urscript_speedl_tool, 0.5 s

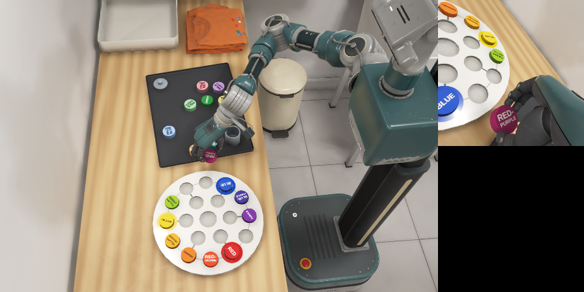R -39 1150 705, 0 100 0, -88 0 -47, 38, tips 15 20 124, 24 73 125, 6 72 125, -9 40 58, -21 40 53. Base. Camera 1232, -1 84 54, 100 1 0

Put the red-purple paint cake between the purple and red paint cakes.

speedl(in_tool([0.221, 0.021, -0.012, 0.00, 0.00, -0.30]), a=5)
rq_move(193)
set_thumb([0.000, 0.000, 0.000])
set_index([0.000, 0.000, 0.000])
set_middle([0.000, 0.000, 0.000])
set_ring([-0.001, 0.002, -0.002])
set_little([-0.001, 0.002, -0.003])
set_base([0.000, 0.000, 0.000])
